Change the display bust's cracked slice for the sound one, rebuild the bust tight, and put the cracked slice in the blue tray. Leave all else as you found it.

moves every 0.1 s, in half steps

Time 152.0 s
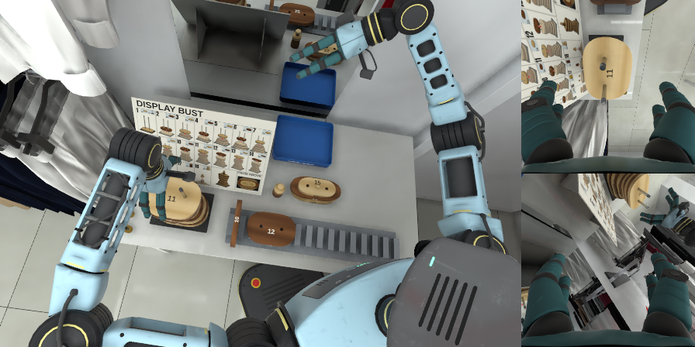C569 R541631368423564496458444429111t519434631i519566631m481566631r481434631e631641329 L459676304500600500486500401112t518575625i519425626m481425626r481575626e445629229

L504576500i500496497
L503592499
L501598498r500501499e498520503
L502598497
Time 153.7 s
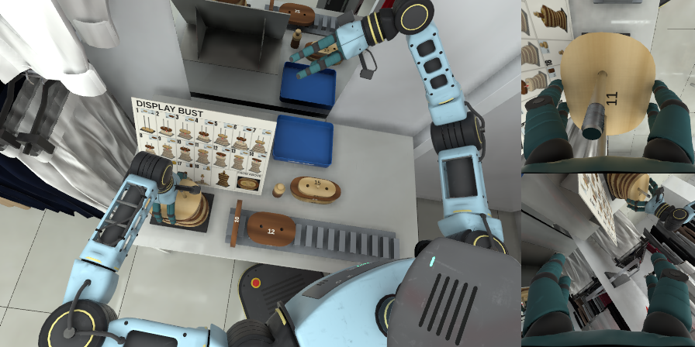C569 R541631368423564496458444429111t519434631i519566631m481566631r481434631e631641329 L460702305500600500486500401112t518566630i519434630m481434630r481566630e445636230

Lt500494502i500508503m500509503r500492503
Lt500483504i500522506m500523506r500478506
Lt500474505i500536506m500538505r500463506
Lt500473505i500540505m500541505r500460505
Lt500474504i500540504m500541504
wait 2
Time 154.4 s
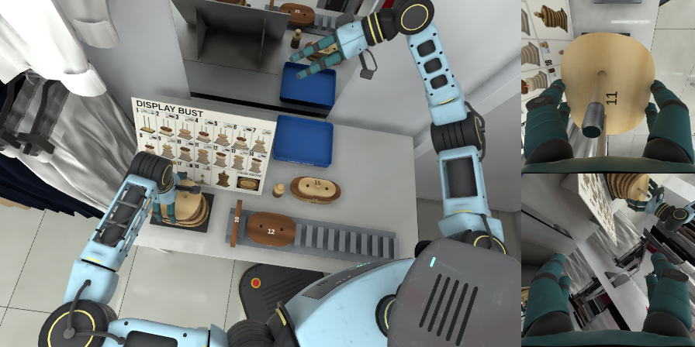C569 R542631368423564496458444429111t519434631i519566631m481566631r481434631e631641329 L460702305500600500486500401111t518563631i519436631m481436631r481564631e445636230

L501476498
L503452499
L503432499
L504422497
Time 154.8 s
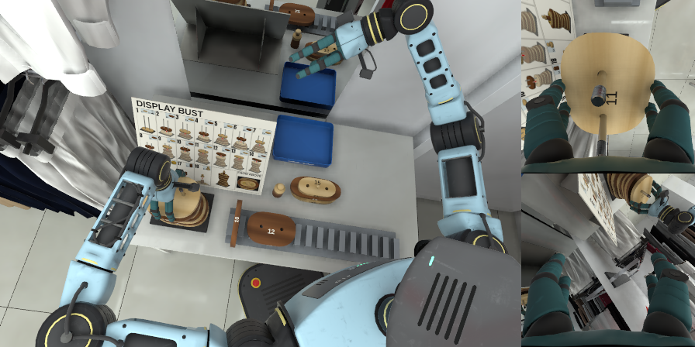C569 R541631368423564496458444429111t519434631i519566631m481566631r481434631e631641329 L460695305500600500486500401111t518563631i519436631m481436631r481563631e445635229

L504422497
L501420498
L501422498
L505422498e505474507
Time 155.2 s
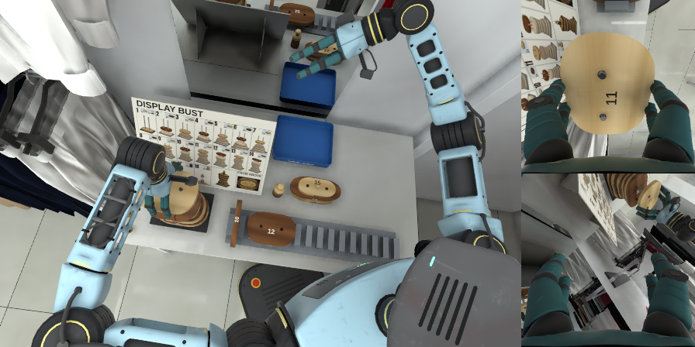C569 R541631368423564496458444429111t519434631i519566631m481566631r481434631e631641329 L460683305500600500486500401111t518563631i519436631m481436631r481563631e445632229

L522422494e505472507
L543426489e506472510
L576444483e506476510
L601468478
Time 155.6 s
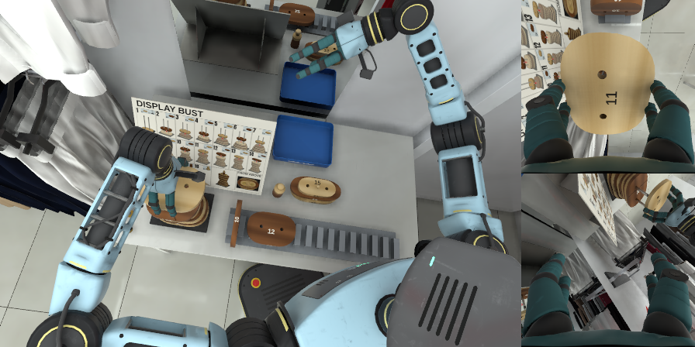C569 R541631368423564496458444429111t519434631i519566631m481566631r481434631e631641329 L467672303500600500486501401111t518563631i519436631m481436631r481563631e445628229

L618488474
L623496472
L624498470500498500500
L627498470
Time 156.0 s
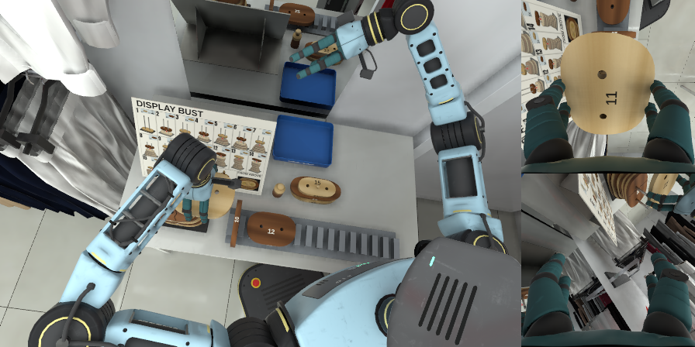C569 R541631368423564496458444429111t519434631i519566631m481566631r481434631e631641329 L486671299499600500486500401111t518563631i519436631m481436631r481563631e447626233

L627500470e518476546
L627502470499500497500e523472554
L627508470e529470559
L624518470
